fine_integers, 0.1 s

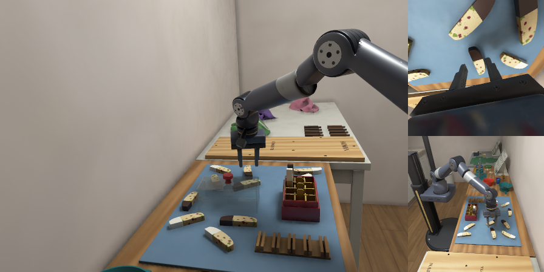R 615 -395 65, 8 -27 -96, 96 29 0, 42. Base. Camera 360 604 463, 37 -89 -27, -93 -36 -8
61520,-39504,6548,17318,23298,-2513,4227,0,0,0

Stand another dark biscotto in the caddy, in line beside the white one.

61499,-39457,6149,17326,23297,-2502,4227,-4,-9,-1
